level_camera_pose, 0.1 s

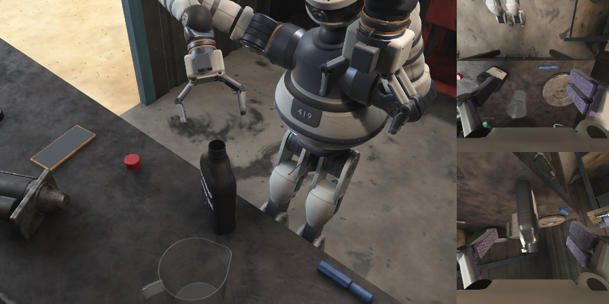R -35 610 721, 16 61 -77, 99 -12 11, 120. L 214 446 549, 0 100 0, 75 0 -66, 120. Camera 793, 0 70 71, 100 1 0
R491652430516561423599488511120 L553612387500600500575500434120

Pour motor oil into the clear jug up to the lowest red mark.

R491654429513562422599498515120
